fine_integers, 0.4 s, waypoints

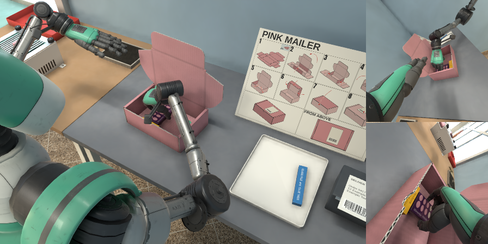R 561 43 18, 33 -3 -94, 8 100 0, 37, tips 15 11 124, 15 83 125, 6 44 73, -10 40 65, -21 39 59. L 531 257 181, 8 -23 -97, -33 91 -25, 29, tips 56 -104 74, 27 -143 97, 4 -154 102, -18 -145 97, -40 -124 85. Base. Camera -38 -479 783, 57 40 -72, 54 -84 -5
56138,4307,1763,1101,28028,-209,3735,1509,1087,12430,1521,8277,12513,609,4366,7344,-986,4002,6485,-2103,3935,5854,53132,25672,18092,-5351,30317,-3783,2942,5551,-10400,7447,2666,-14323,9669,448,-15360,10166,-1789,-14515,9747,-3968,-12351,8482,0,0,0

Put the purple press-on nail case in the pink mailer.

56144,4271,1604,1093,28047,-229,5502,1500,-53,12429,1507,9545,12517,609,4366,7444,-987,4003,6568,-2071,3938,5869,53154,25665,18080,-5352,30319,-3785,2903,5535,-10425,7464,2658,-14326,9663,460,-15297,10226,-1780,-14512,9752,-3980,-12447,8410,1,-1,0
